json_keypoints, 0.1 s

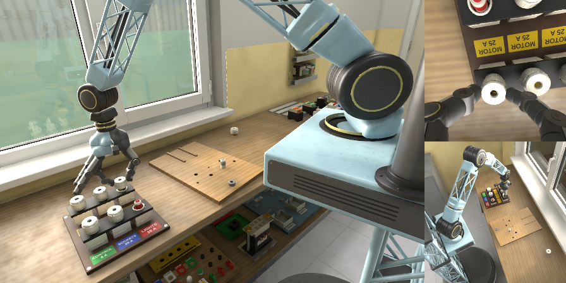R 668 302 98, -1 0 -100, 38 92 0, 33, tips 0 -32 177, 30 124 157, 0 24 176, -30 122 160. Camera -49 644 544, 60 -69 -41, -77 -64 -5
{"arm": {"points": [669.3, 302.3, 218.3, 658.0, 277.9, 98.5, 678.2, 326.5, 98.2], "thumb": [0.0, -31.6, 176.5], "index": [30.3, 124.2, 157.4], "middle": [0.0, 24.3, 176.4], "ring": [-30.3, 121.7, 159.7]}}

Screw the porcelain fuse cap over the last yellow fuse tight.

{"arm": {"points": [670.1, 302.6, 217.1, 654.9, 290.9, 97.2, 683.0, 315.3, 97.1], "thumb": [0.0, -19.6, 172.5], "index": [30.3, 124.0, 157.6], "middle": [0.0, 13.3, 172.9], "ring": [-30.3, 125.1, 156.5]}}
